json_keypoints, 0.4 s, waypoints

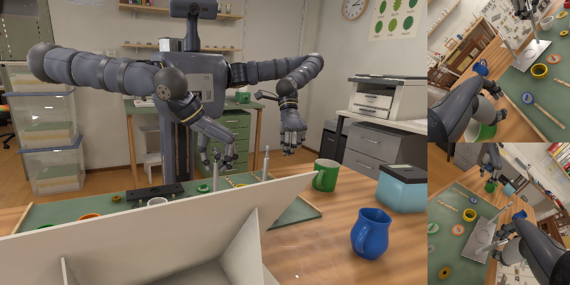R 524 -192 172, 0 0 -100, 37 93 0, 17, tips 15 31 125, 24 63 125, 6 63 126, -10 40 66, -22 39 59. L 470 127 142, 0 -1 -100, -86 51 0, 27, tips 15 -26 124, 23 -68 125, 7 -68 125, -10 -40 66, -21 -39 60. Base. Camera 977 -500 411, -79 53 -31, 55 84 2
{"right": {"points": [524.1, -191.6, 291.8, 517.4, -209.3, 171.9, 531.1, -175.0, 171.8], "thumb": [14.9, 30.9, 124.6], "index": [23.9, 62.7, 125.5], "middle": [6.2, 62.9, 125.6], "ring": [-10.0, 39.9, 65.7], "little": [-21.7, 39.0, 59.4]}, "left": {"points": [469.8, 127.3, 262.3, 449.8, 138.6, 142.2, 490.2, 114.6, 142.4], "thumb": [14.7, -26.0, 123.9], "index": [23.5, -68.0, 125.4], "middle": [6.6, -67.8, 125.3], "ring": [-9.8, -40.0, 65.9], "little": [-20.9, -39.3, 59.6]}, "base": [0.0, 0.0, 0.000]}

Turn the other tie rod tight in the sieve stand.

{"right": {"points": [523.4, -191.0, 292.0, 530.6, -208.3, 172.0, 517.0, -174.3, 171.9], "thumb": [14.9, 31.2, 124.5], "middle": [6.2, 62.8, 125.6], "ring": [-10.0, 40.0, 65.2], "little": [-21.5, 39.1, 59.2]}, "left": {"points": [470.1, 128.1, 262.0, 449.8, 139.2, 141.9, 490.3, 115.3, 142.1], "thumb": [14.8, -25.8, 123.9], "index": [23.6, -68.7, 125.0], "middle": [6.6, -67.7, 125.3], "ring": [-9.9, -39.9, 65.9], "little": [-21.5, -39.4, 59.4]}, "base": [0.1, 0.0, 0.000]}
